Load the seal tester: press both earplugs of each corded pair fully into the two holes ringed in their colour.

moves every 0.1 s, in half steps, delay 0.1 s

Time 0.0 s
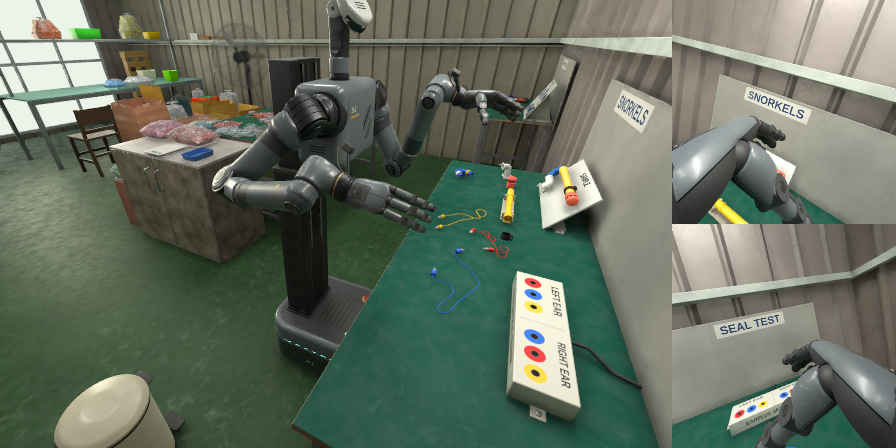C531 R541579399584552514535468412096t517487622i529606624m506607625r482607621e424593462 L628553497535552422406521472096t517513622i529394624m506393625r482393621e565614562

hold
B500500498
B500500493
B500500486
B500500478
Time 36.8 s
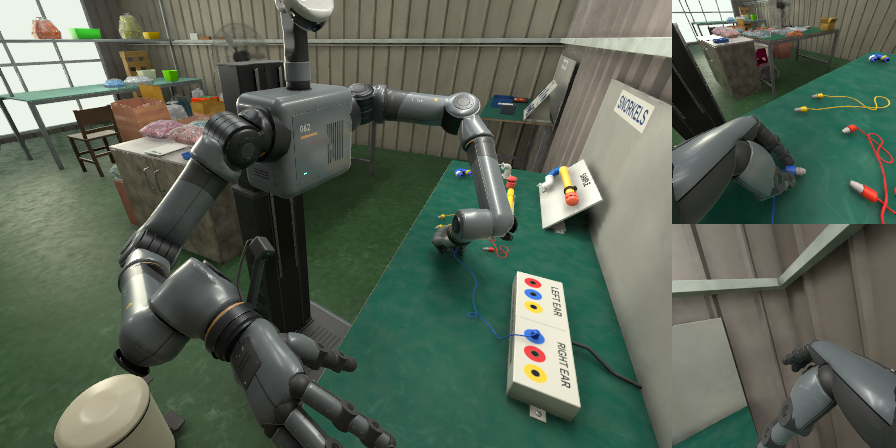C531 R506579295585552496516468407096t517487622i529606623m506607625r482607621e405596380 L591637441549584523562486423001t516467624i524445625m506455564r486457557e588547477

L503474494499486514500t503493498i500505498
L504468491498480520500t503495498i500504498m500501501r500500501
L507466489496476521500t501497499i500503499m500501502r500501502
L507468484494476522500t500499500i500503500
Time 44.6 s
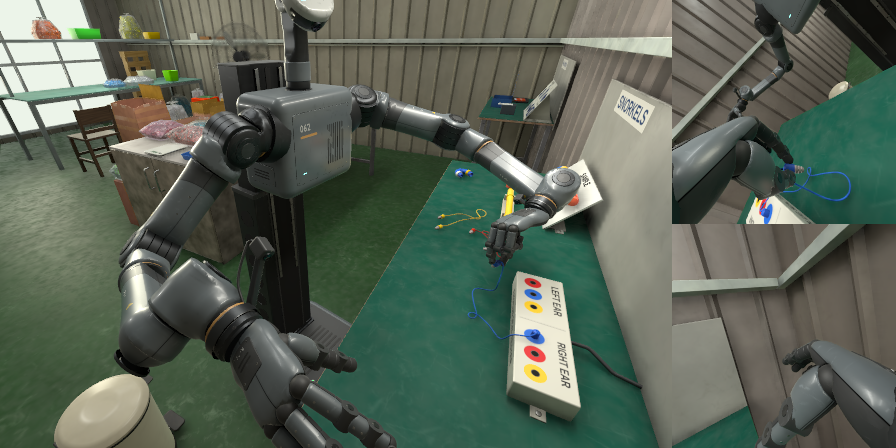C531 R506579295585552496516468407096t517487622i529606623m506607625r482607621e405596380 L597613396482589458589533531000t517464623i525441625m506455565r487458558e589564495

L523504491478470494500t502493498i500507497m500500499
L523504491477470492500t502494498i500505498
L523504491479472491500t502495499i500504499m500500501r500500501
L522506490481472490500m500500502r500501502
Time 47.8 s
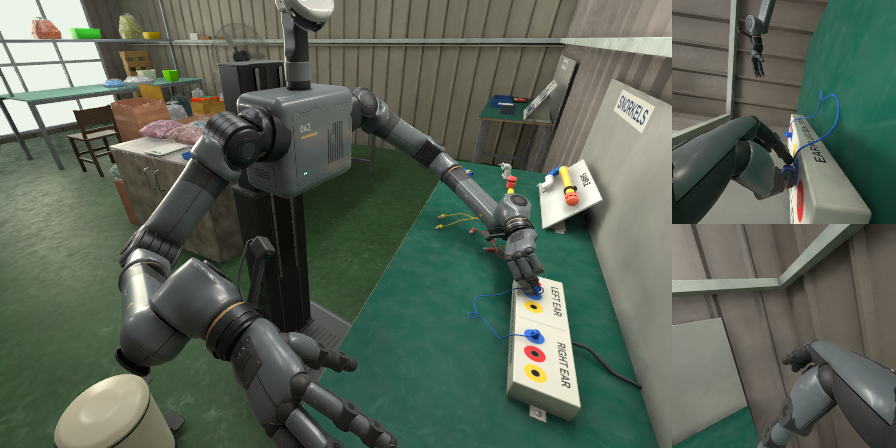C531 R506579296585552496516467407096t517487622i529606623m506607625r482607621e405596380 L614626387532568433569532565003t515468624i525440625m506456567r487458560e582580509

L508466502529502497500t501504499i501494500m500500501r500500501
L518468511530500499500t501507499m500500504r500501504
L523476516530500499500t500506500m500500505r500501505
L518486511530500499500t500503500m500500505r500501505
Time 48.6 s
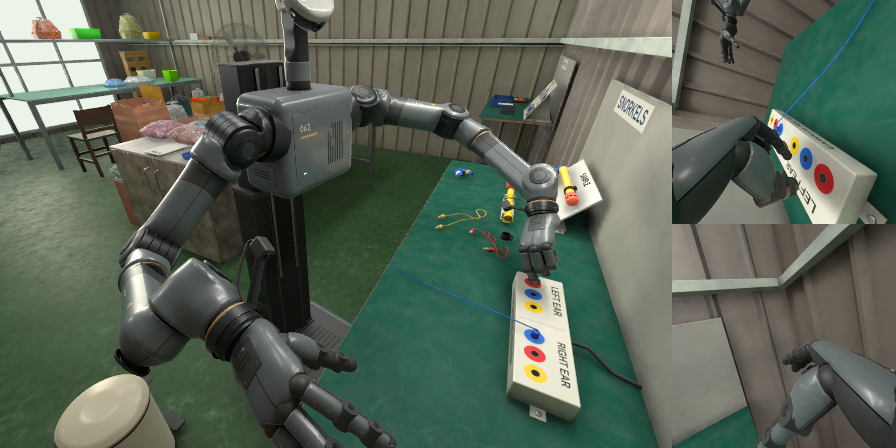C531 R506579295585552496516468407096t517487622i529606623m506607625r482607621e405596380 L619619389534586463570503571012t517474623i525433625m506457574r487460566e591557500

hold
hold
hold
hold
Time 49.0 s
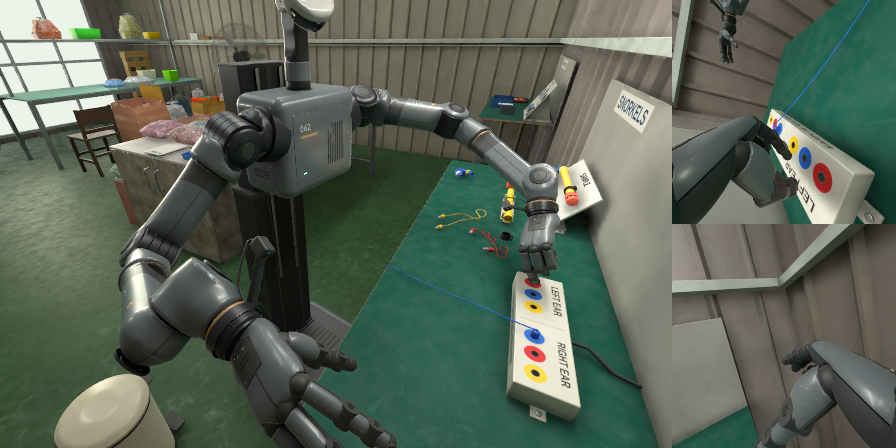C531 R506579295585552496516467407096t517487622i529606623m506607625r482607621e405596380 L619619389534586463570503571013t517474623i525433625m506456575r487460566e591557500

hold
hold
hold
hold
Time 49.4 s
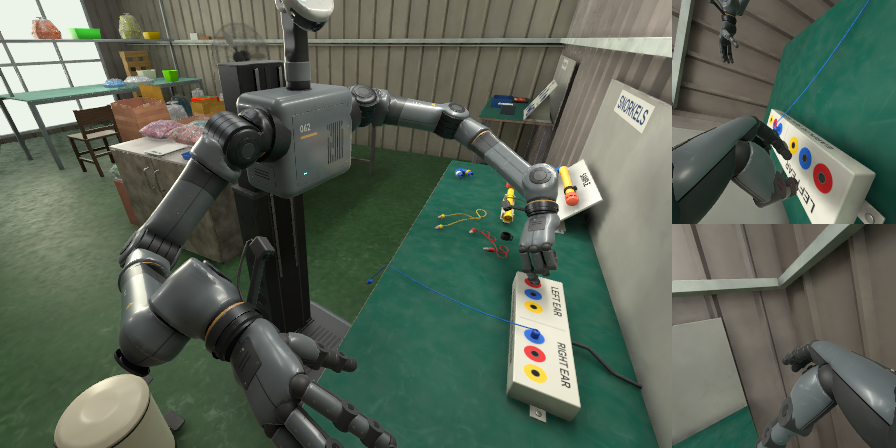C531 R506579295585552496516467407096t517487622i529606623m506607625r482607621e405596380 L619619389534586463570503571013t517474623i525433625m506456575r487460566e591557500

hold
hold
hold
hold
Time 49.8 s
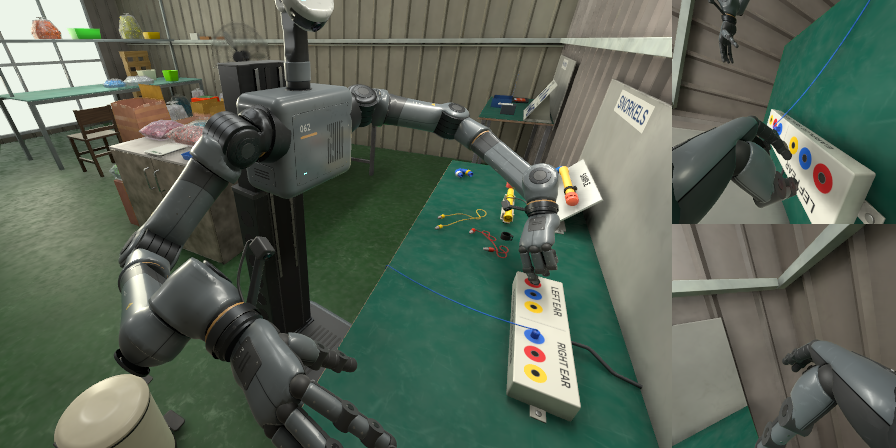C531 R506579295585552496516467407096t517487622i529606623m506607625r482607621e405596380 L619619389534586463570503571013t517474623i525433625m506456575r487460566e591557500

hold
hold
hold
hold
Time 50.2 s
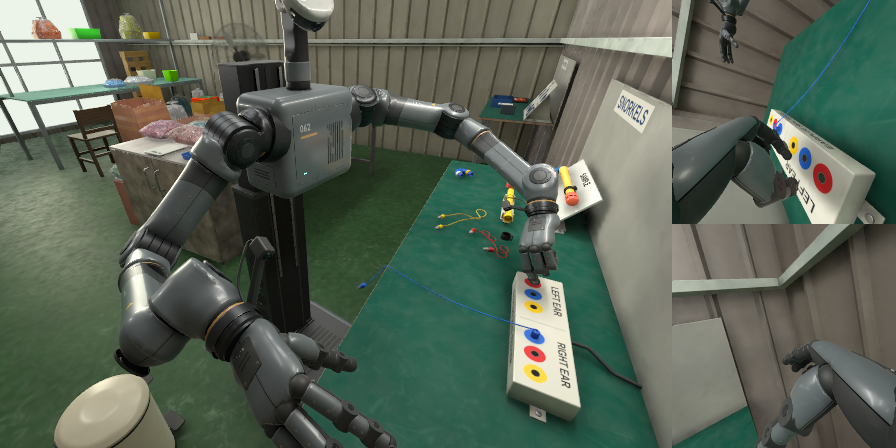C531 R506579295585552496516467407096t517487622i529606623m506607625r482607621e405596380 L619619389534586463570503571013t517474623i525433625m506456575r487460566e591557500

hold
hold
hold
hold
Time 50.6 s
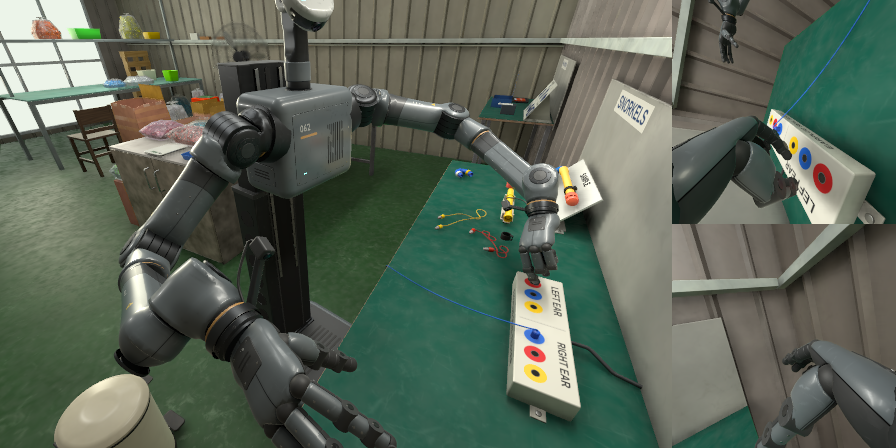C531 R506579295585552496516467407096t517487622i529606623m506607625r482607621e405596380 L619619389534586463570503571013t517474623i525433625m506456575r487460566e591557500

hold
hold
hold
hold
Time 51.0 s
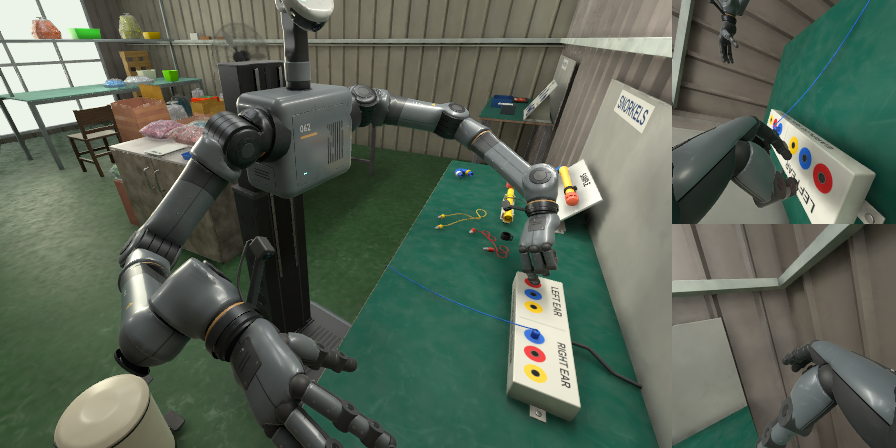C531 R506579295585552496516467407096t517487622i529606623m506607625r482607621e405596380 L619619389534586463570503571013t517474623i525433625m506456575r487460566e591557500

hold
hold
hold
hold
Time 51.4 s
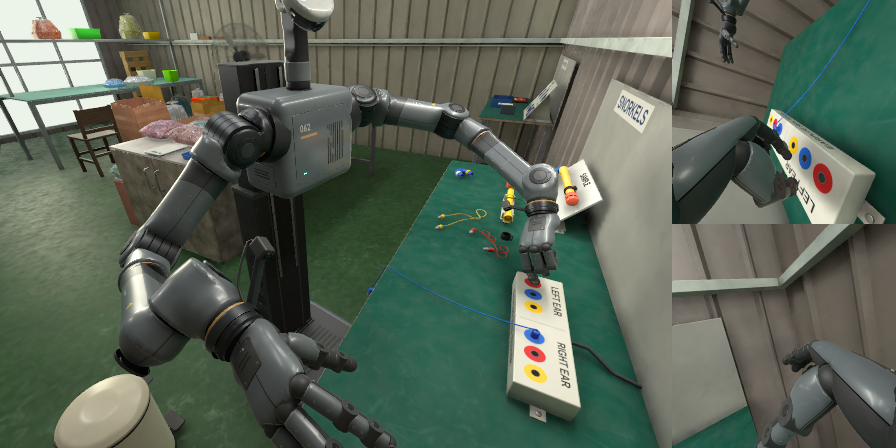C531 R506579295585552496516467407096t517487622i529606623m506607625r482607621e405596380 L619619389534586463570503571013t517474623i525433625m506456575r487460566e591557500

hold
hold
hold
hold
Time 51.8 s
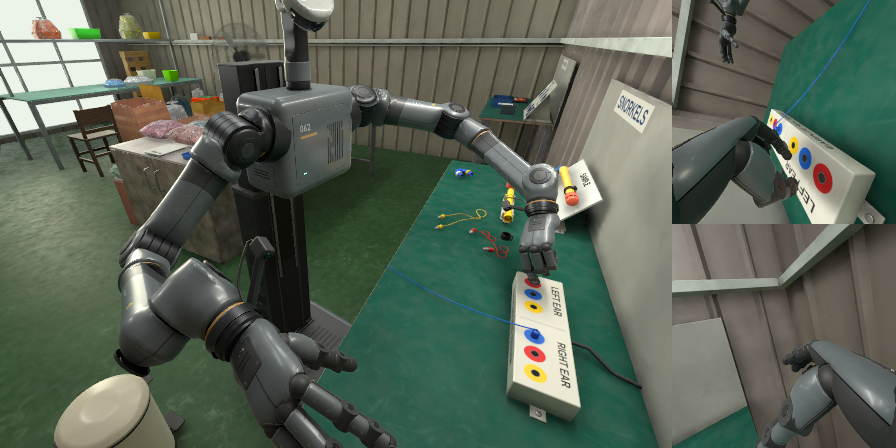C531 R506579295585552496516467407096t517487622i529606623m506607625r482607621e405596380 L619619389534586463570503571013t517474623i525433625m506456575r487460566e591557500

hold
hold
hold
hold
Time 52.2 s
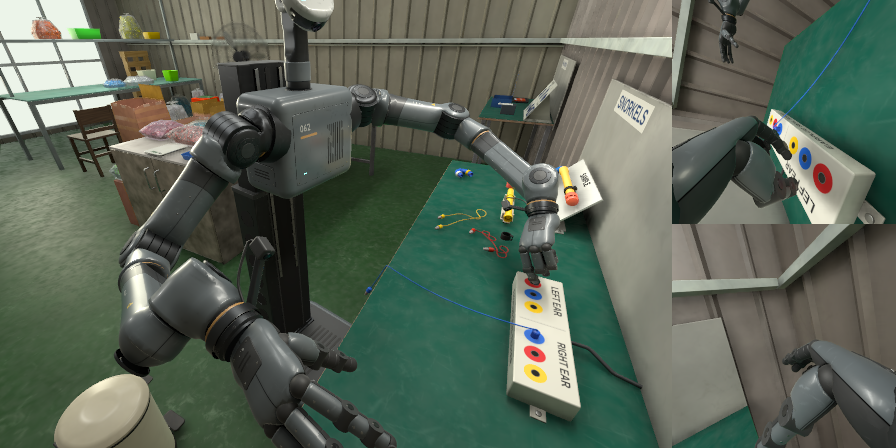C531 R506579295585552496516467407096t517487622i529606623m506607625r482607621e405596380 L619619389534586463570503571013t517474623i525433625m506456575r487460566e591557500

hold
hold
hold
hold
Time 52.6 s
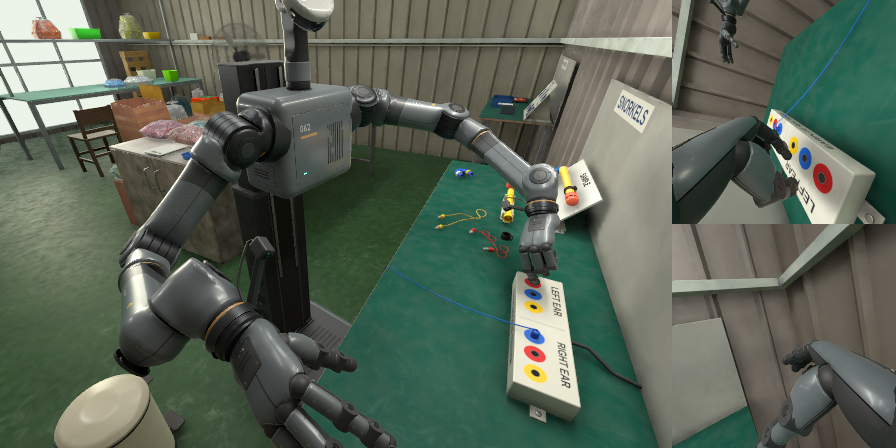C531 R506579295585552496516467407096t517487622i529606623m506607625r482607621e405596380 L619619389534586463570503571013t517474623i525433625m506456575r487460566e591557500

hold
hold
hold
hold
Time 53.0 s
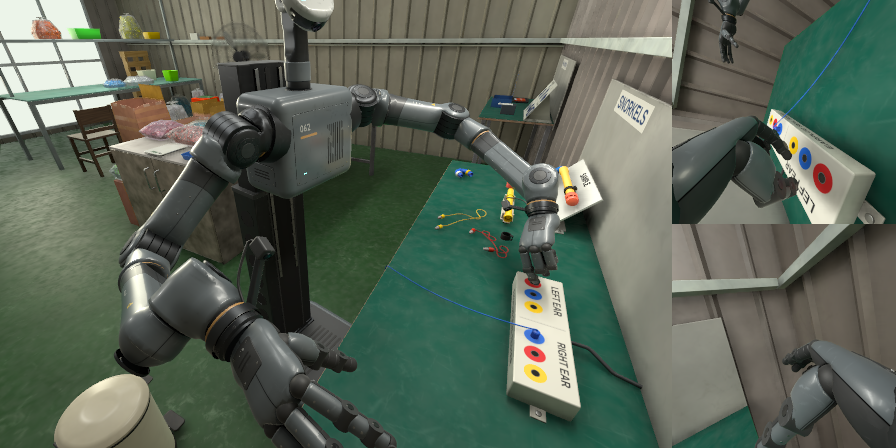C531 R506579295585552496516467407096t517487622i529606623m506607625r482607621e405596380 L619619389534586463570503571013t517474623i525433625m506456575r487460566e591557500

hold
hold
hold
hold
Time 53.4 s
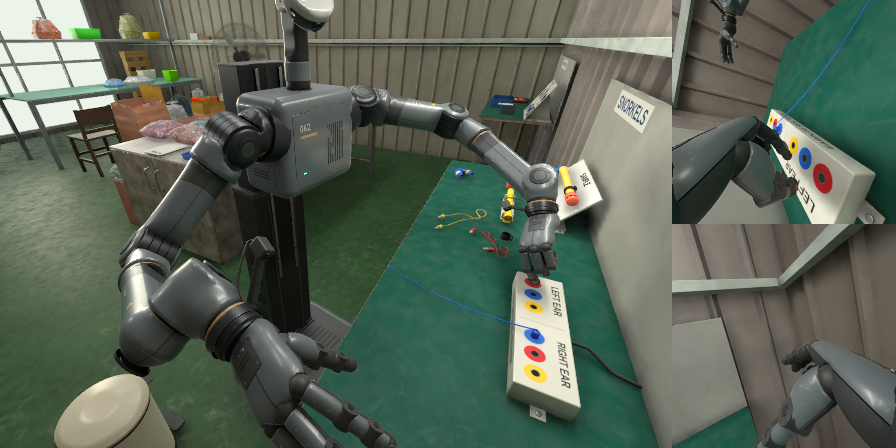C531 R506579295585552496516467407096t517487622i529606623m506607625r482607621e405596380 L619619389534586463570503571013t517474623i525433625m506456575r487460566e591557500

hold
hold
hold
hold
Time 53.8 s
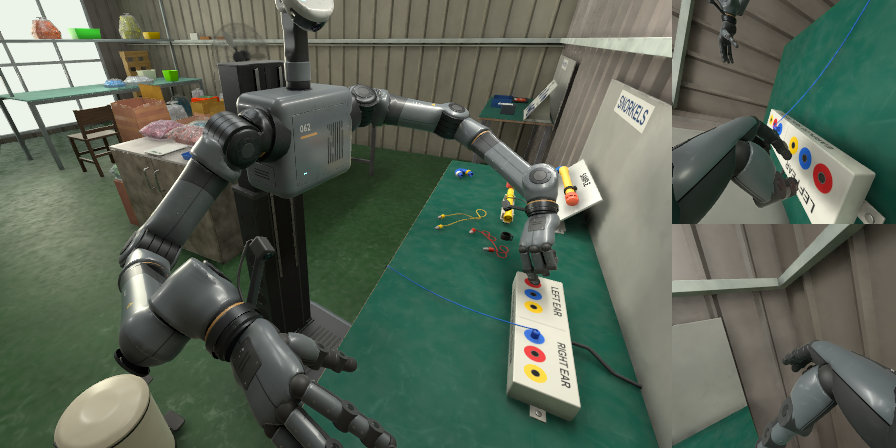C531 R506579295585552496516467407096t517487622i529606623m506607625r482607621e405596380 L619619389534586463570503571013t517474623i525433625m506456575r487460566e591557500

hold
hold
hold
hold
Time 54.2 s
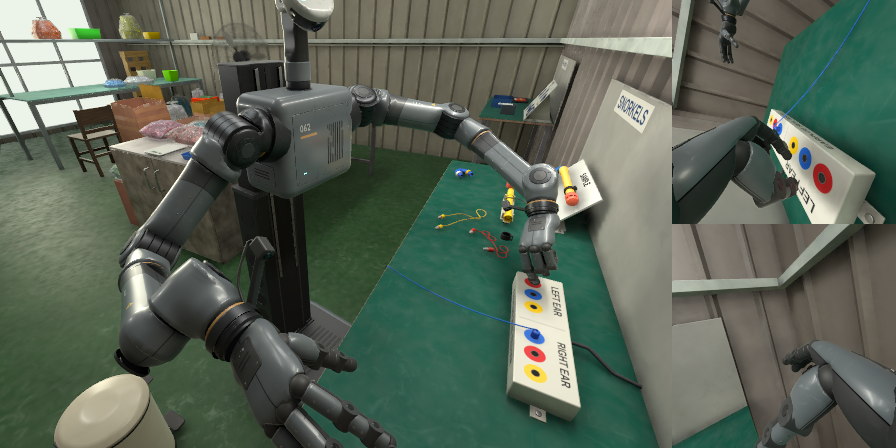C531 R506579295585552496516467407096t517487622i529606623m506607625r482607621e405596380 L619619389534586463570503571013t517474623i525433625m506456575r487460566e591557500

hold
L488500495504498502500
L473498490506498506500
L453496479508500509500
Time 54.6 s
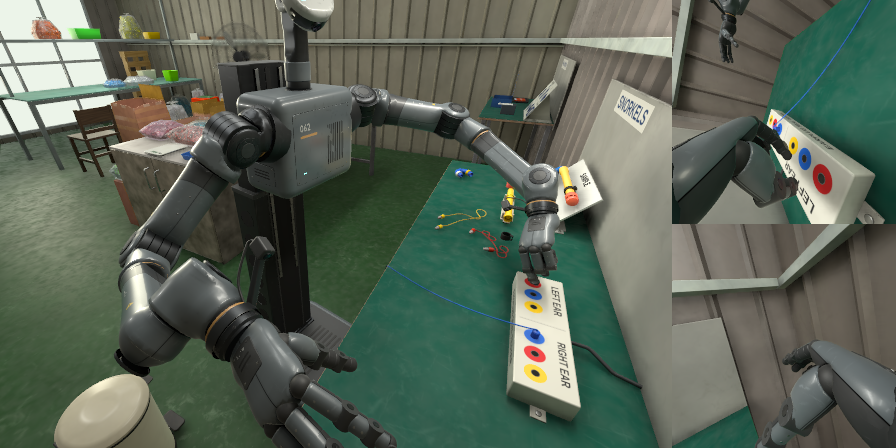C531 R506579296585552496516467407096t517487622i529606623m506607625r482607621e405596380 L617619389533587464569503572013t517474623i525433625m506456575r487460566e591556499

L435498471511500512500
L423500466514498513500
L417500465515498514500e500472456
L417504465516500516500e496474449
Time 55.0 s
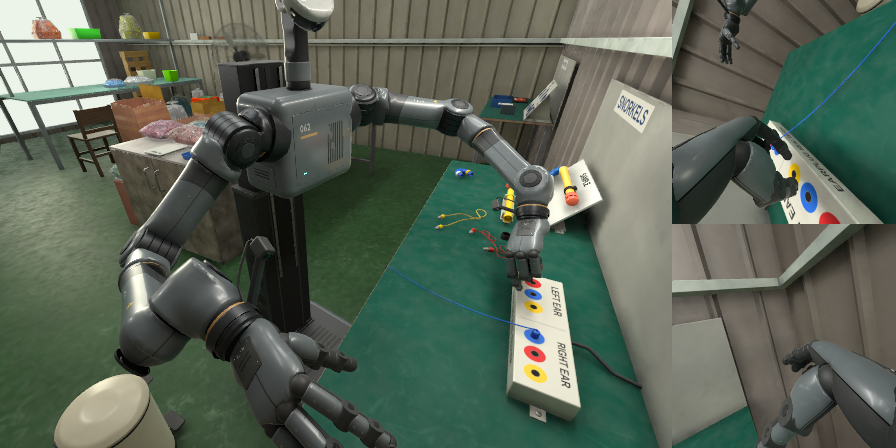C531 R506579295585552496516467407096t517487622i529606623m506607625r482607621e405596380 L602619383526593473568502573013t517474623i525433625m506456575r487460566e591551491

L420510465516500516500e493488444
L435522471516498516500
L449536476516498516500
L469544483515500514500
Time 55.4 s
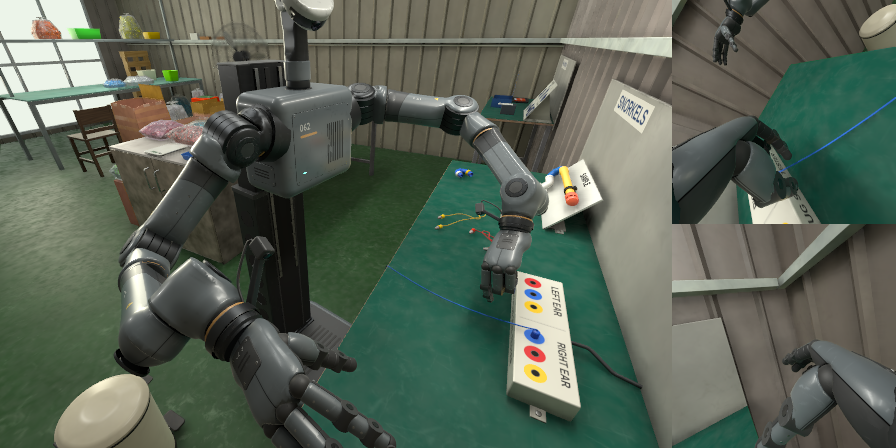C531 R506579295585552496516467407096t517487622i529606623m506607625r482607621e405595381 L586623376514598485567501574013t517474623i525433625m506456575r487460566e588550480

L484548488513500515500
L494546494513500515500
L501540497512500514500
L502528499509500508500
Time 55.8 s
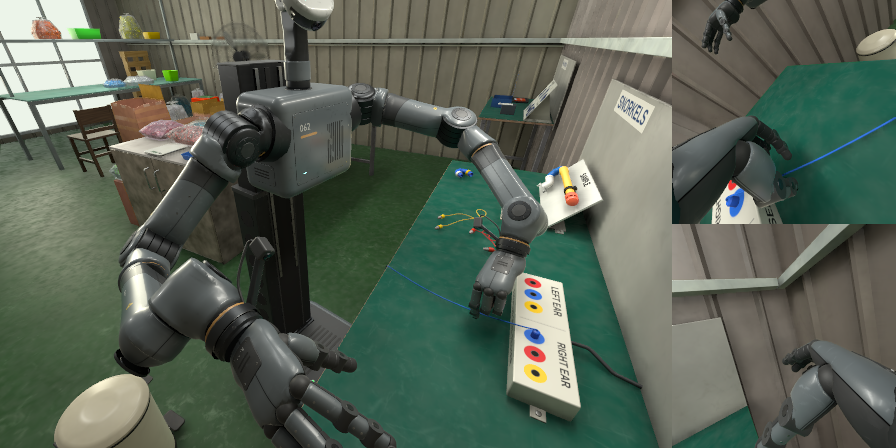C531 R506579295585552496516468407096t517487622i529606623m506607625r482607621e405595381 L582633374503600497568501574013t517474623i525433625m506456575r487460566e584558471

L502516499505500504500
L500508500
hold
L501500502500500500500
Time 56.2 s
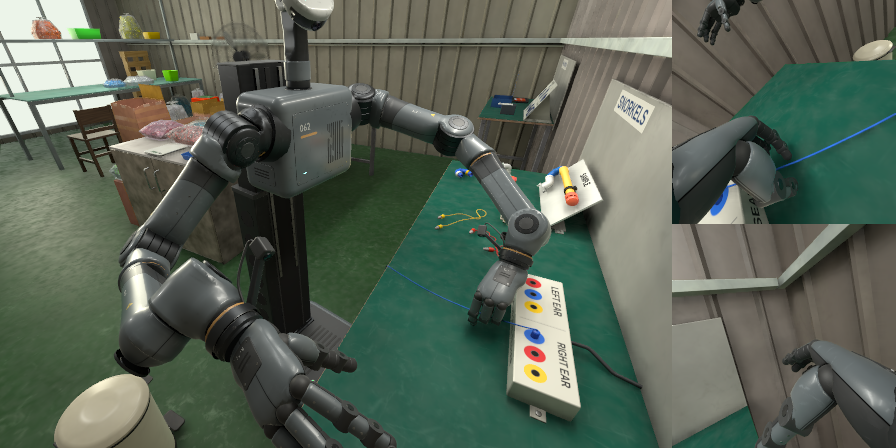C531 R506579295585552496516467407096t517487622i529606623m506607625r482607621e405595381 L582636374500600500567500574013t517474623i525433625m506456575r487460566e583560469

Lt500498500i500502500
Lt500496500i499504500
hold
Lt500497500i499505500
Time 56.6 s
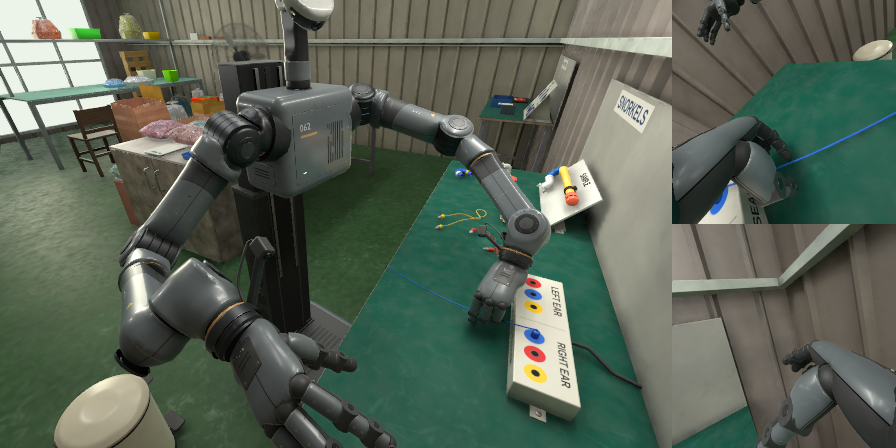C531 R506579295585552496516468407096t517487622i529606623m506607625r482607621e405595381 L582636374499600500567500574009t517472623i525436625m506456575r487460566e583560469

Lt500497500i499505500
Lt500497500i499505500
Lt500497500i499505500
Lt500497500i499505500
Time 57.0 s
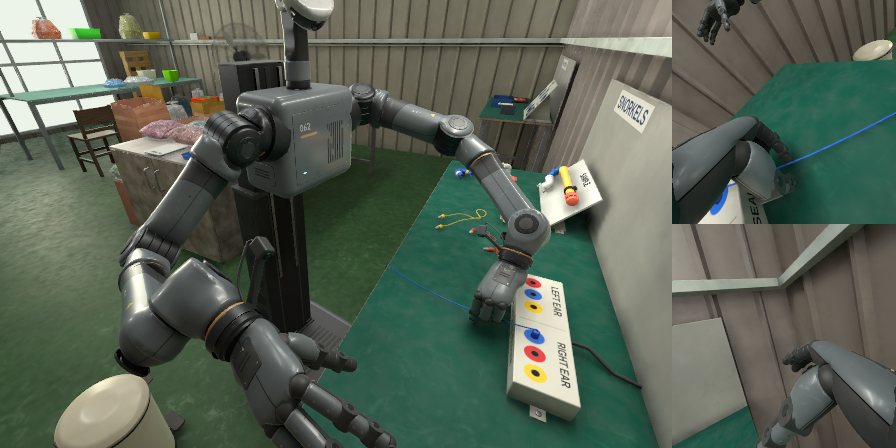C531 R506579295585552496516467407096t517487622i529606623m506607625r482607621e405595381 L582636374500600500567500574003t517468623i525441625m506456575r487460566e583560469

Lt500497501i499505500
Lt500497501i499506500
Lt500496500
Lt500494500
